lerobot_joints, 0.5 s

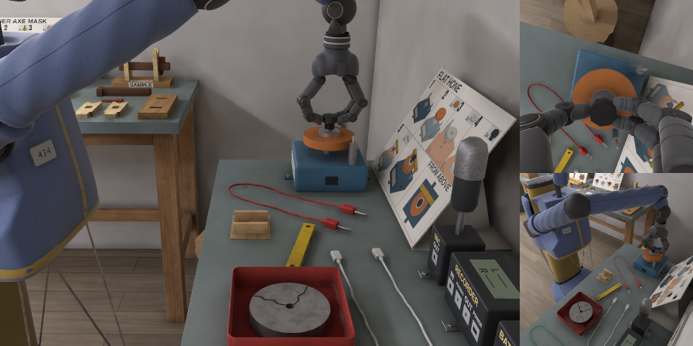R joints 123 -3 -104 76 -84 36 147, 758 215 148, -1 0 -100, 94 34 -1, 30, tips 0 -34 160, 15 19 160, -15 19 160. Torso joints 466. Base. Camera 773 -1031 538, -14 91 -39, 99 15 0
{"j1.pos": 123.0, "j2.pos": -2.9, "j3.pos": -104.1, "j4.pos": 75.7, "j5.pos": -83.7, "j6.pos": 35.8, "j7.pos": 146.8, "grip.pos": 20, "thumb_x.pos": 0.0, "thumb_y.pos": -34.1, "thumb_z.pos": 159.6, "index_x.pos": 15.2, "index_y.pos": 19.1, "index_z.pos": 159.9, "middle_x.pos": -15.2, "middle_y.pos": 18.6, "middle_z.pos": 159.9, "t1.pos": 466.2, "forward.pos": 0.0, "left.pos": 0.0, "turn_left.pos": 0.0}

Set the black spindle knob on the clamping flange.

{"j1.pos": 124.4, "j2.pos": -3.0, "j3.pos": -106.1, "j4.pos": 76.8, "j5.pos": -81.3, "j6.pos": 37.5, "j7.pos": 141.6, "grip.pos": 24, "thumb_x.pos": 0.0, "thumb_y.pos": -37.9, "thumb_z.pos": 165.6, "index_x.pos": 15.2, "index_y.pos": 22.9, "index_z.pos": 160.1, "middle_x.pos": -15.2, "middle_y.pos": 22.5, "middle_z.pos": 160.1, "t1.pos": 465.6, "forward.pos": 0.0, "left.pos": 0.0, "turn_left.pos": 0.0}
